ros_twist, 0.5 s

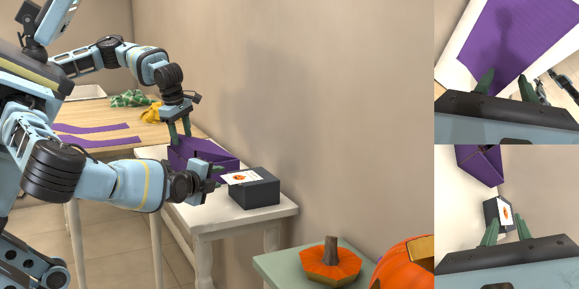R 540 -338 103, 81 55 -21, 25 -1 97, 35. L 549 -11 124, 18 5 -98, -85 -50 -18, 52. Base. Camera 89 -1473 584, 35 88 -30, 93 -38 -2

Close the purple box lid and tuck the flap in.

right_twist: {linear: {x: 0.000, y: 0.000, z: 0.000}, angular: {x: 0.00, y: 0.00, z: 0.00}}
right_gripper: {position: 0.035}
left_twist: {linear: {x: 0.063, y: -0.025, z: 0.032}, angular: {x: -0.15, y: 0.12, z: 1.02}}
left_gripper: {position: 0.043}
cmd_vel: {linear: {x: 0.000, y: 0.000}, angular: {z: 0.000}}
